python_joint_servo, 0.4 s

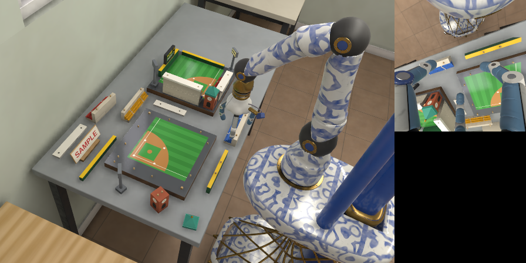R joints 16 3 8 139 -5 41 -49, 330 -53 991, -4 -4 -100, 72 69 -6, 90, tips 0 -58 147, 44 25 147, -44 25 147. Torso joints 577. Base. Camera 157 851 1934, 22 -63 -74, -89 -44 12
arm.servo_j([0.286, 0.048, 0.137, 2.420, -0.080, 0.708, -0.850])
arm.gripper.move(0.090)
arm.move_thumb(0.000, -0.058, 0.147)
arm.move_index(0.044, 0.025, 0.147)
arm.move_middle(-0.044, 0.025, 0.147)
torso.move(0.577)
base.move(0.000, 0.000, 0.000)

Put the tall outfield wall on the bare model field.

arm.servo_j([0.080, 0.221, 0.184, 2.447, -0.114, 0.548, -0.140])
arm.gripper.move(0.059)
arm.move_thumb(0.000, -0.044, 0.146)
arm.move_index(0.027, 0.015, 0.133)
arm.move_middle(-0.027, 0.015, 0.133)
